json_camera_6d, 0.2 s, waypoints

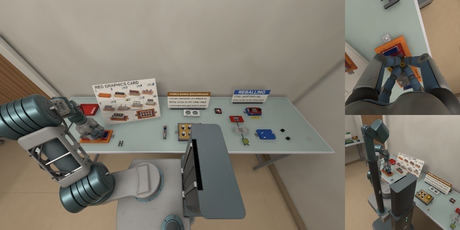R -504 132 764, 0 62 79, -94 27 -22, 18, tips 0 -19 157, 19 0 157, 0 19 157, -19 0 157. Base. Head -90 52. Camera 747, 0 -62 -79
{"arm": {"position": [-0.504, 0.132, 0.764], "rotation": [0.348, 0.739, -0.576, -0.937, 0.273, -0.217], "gripper": 0.018, "thumb": [0.000, -0.019, 0.157], "index": [0.019, 0.000, 0.157], "middle": [0.000, 0.019, 0.157], "ring": [-0.019, 0.000, 0.157]}, "base": [0.000, 0.000, 0.000], "head": [-1.571, 0.907]}

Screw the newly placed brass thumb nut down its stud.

{"arm": {"position": [-0.504, 0.132, 0.763], "rotation": [0.776, 0.498, -0.387, -0.631, 0.609, -0.480], "gripper": 0.019, "thumb": [0.000, -0.019, 0.157], "index": [0.018, 0.000, 0.158], "middle": [0.000, 0.018, 0.157], "ring": [-0.018, 0.000, 0.157]}, "base": [0.000, 0.000, 0.000], "head": [-1.570, 0.907]}
